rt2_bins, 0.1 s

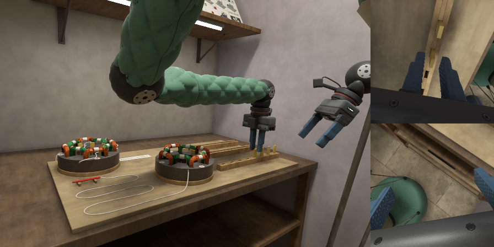R 413 -194 995, 27 47 -84, 86 -51 0, 110. L 627 -191 910, 0 0 -100, -98 -20 0, 22. Base. Camera -12 406 1115, 89 -42 -15, -42 -91 6

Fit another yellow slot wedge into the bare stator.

0 128 128 128 128 128 128 0 128 128 128 128 128 128 255 128 128 128
